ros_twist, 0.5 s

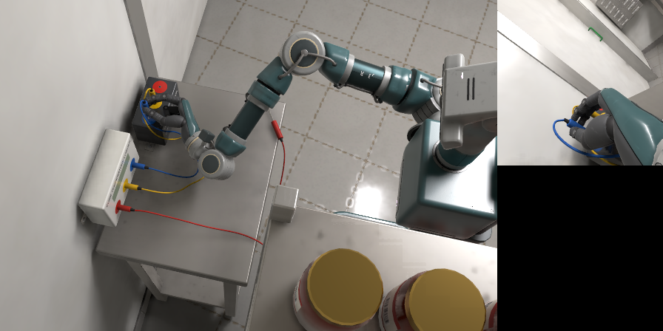R 730 -44 150, 100 -1 2, -1 -100 0, 7, tips 17 34 125, 25 56 125, 7 57 125, -10 43 56, -22 42 51. Base. Camera 392 528 1211, 6 -41 -91, -98 -22 3

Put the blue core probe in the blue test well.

twist: {linear: {x: 0.001, y: -0.001, z: -0.014}, angular: {x: 0.00, y: 0.00, z: 0.00}}
gripper: {position: 0.000}
thumb: {thumb_x: 0.000, thumb_y: 0.006, thumb_z: -0.006}
index: {index_x: 0.000, index_y: -0.001, index_z: -0.001}
middle: {middle_x: 0.001, middle_y: -0.002, middle_z: -0.002}
ring: {ring_x: 0.000, ring_y: 0.000, ring_z: 0.000}
little: {little_x: 0.000, little_y: 0.000, little_z: 0.000}
cmd_vel: {linear: {x: 0.000, y: 0.000}, angular: {z: 0.000}}
